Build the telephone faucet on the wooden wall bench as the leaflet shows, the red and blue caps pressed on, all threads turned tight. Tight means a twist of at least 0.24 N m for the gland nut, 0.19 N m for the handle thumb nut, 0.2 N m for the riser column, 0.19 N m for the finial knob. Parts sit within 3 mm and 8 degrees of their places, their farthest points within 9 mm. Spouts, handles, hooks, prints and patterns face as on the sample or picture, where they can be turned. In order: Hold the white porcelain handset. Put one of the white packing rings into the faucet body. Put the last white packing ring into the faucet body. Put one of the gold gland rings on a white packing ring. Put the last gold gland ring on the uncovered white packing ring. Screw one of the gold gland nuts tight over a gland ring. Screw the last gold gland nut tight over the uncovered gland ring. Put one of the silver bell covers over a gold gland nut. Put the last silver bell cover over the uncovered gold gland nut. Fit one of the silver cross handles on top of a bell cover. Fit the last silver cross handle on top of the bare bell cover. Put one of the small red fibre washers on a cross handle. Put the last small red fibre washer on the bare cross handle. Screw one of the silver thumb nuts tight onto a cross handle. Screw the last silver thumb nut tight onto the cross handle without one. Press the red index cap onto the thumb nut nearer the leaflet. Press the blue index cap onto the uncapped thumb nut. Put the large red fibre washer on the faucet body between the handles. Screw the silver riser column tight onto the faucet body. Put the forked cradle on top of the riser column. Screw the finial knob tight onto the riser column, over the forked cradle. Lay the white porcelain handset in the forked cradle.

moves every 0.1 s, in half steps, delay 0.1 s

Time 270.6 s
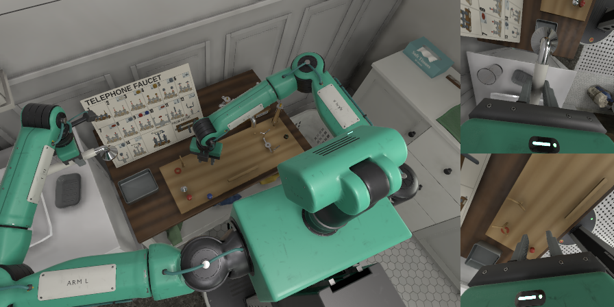C562 R487756371500600500599500485038e563666407 L396702348500600500550500413023e397660255

R452544420500480503500
R454542423501486501500
R459538429500490500500
R473534450
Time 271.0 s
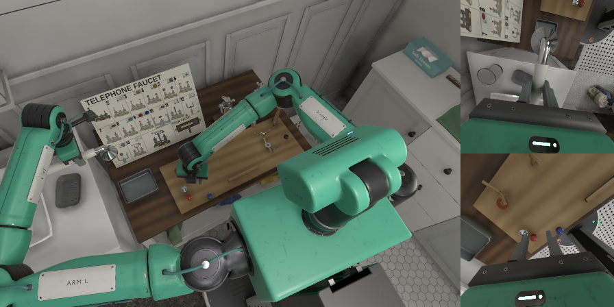C562 R477764356500600500600500497038e551672399 L396702348500600500550500413023e397660255

R486526474
R497512489
hold
R503498500
